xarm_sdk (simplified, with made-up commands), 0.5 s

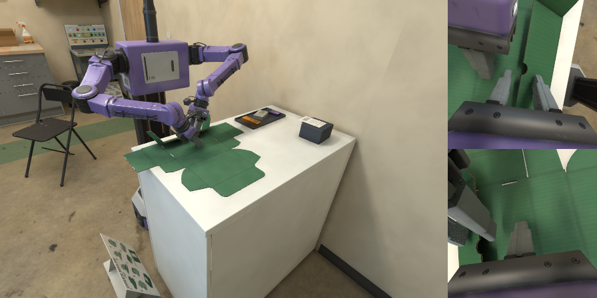R 548 -48 921, 0 57 -82, 100 2 1, 0. L 478 -39 943, 7 -42 -91, -100 -3 -6, 40. Base. Camera 1309 -522 1442, -66 54 -52, 61 79 4
right.set_servo_cartesian([548.0, -47.5, 920.6, 179.5, -35.0, 91.3])
right.set_gripper_position(0)
left.set_servo_cartesian([477.7, -39.2, 942.6, -176.4, -24.8, -89.6])
left.set_gripper_position(365)
base.move(0.0, 0.0, 0.0)

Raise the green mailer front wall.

right.set_servo_cartesian([550.0, -48.3, 912.5, 179.7, -34.5, 91.1])
right.set_gripper_position(2)
left.set_servo_cartesian([414.2, -39.1, 944.3, -179.8, -20.0, -88.4])
left.set_gripper_position(358)
